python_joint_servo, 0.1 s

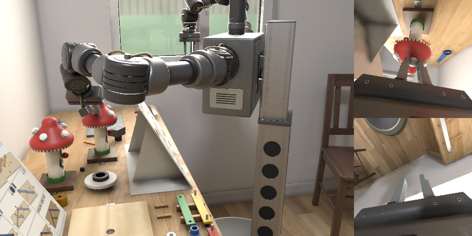R joints -9 133 18 118 -71 39 -151, 380 -456 313, 0 0 -100, 96 29 0, 33. L joints 99 76 -90 113 -56 29 67, 480 339 209, 21 -68 -71, 95 30 0, 21. Torso joints 628. Camera -170 1272 518, 33 -90 -30, -94 -34 -1
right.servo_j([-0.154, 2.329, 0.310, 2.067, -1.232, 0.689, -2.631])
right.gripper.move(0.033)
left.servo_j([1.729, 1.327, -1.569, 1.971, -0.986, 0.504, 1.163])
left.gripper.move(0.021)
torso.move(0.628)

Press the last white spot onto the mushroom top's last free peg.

right.servo_j([-0.155, 2.330, 0.310, 2.066, -1.232, 0.689, -2.632])
left.servo_j([1.730, 1.326, -1.570, 1.969, -0.987, 0.504, 1.162])
left.gripper.move(0.000)
